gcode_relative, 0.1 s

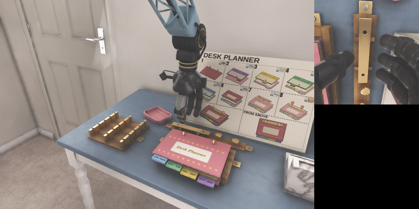R 860 -189 77, 5 1 -100, 98 17 5, 34, tips 0 -30 175, 30 27 178, 0 27 178, -30 27 178. Base. Camera 293 -522 450, 68 57 -46, 63 -77 -2

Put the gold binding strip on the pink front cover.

G91 G1 X0.3 Y0.7 Z-3.3 A0.0 B0.0 C0.0 S36.0
M100 (middle) 0.0 0.6 -1.2
